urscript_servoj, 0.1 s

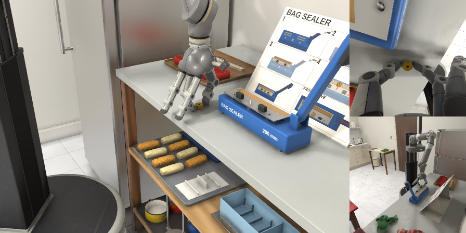R joints -19 74 -35 94 57 41 62, 596 -77 24, 1 -1 -100, -62 -78 0, 35, tips 0 -32 176, 30 116 164, 0 26 178, -30 116 164. Torso joints 945. Base. Camera 666 -1195 547, -11 88 -46, 99 12 -1
servoj([-0.3343, 1.2843, -0.6056, 1.6490, 1.0029, 0.7229, 1.0832])
rq_move(197)
set_thumb([0.000, -0.032, 0.176])
set_index([0.030, 0.116, 0.164])
set_middle([0.000, 0.026, 0.178])
set_ring([-0.030, 0.116, 0.164])
set_torso([0.945])
set_base([0.000, 0.000, 0.0000])

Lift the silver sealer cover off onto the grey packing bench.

servoj([-0.3361, 1.2803, -0.6074, 1.6522, 1.0006, 0.7243, 1.0840])
rq_move(193)
set_thumb([0.000, -0.033, 0.176])
set_index([0.030, 0.125, 0.156])
set_middle([0.000, 0.028, 0.178])
set_ring([-0.030, 0.125, 0.156])
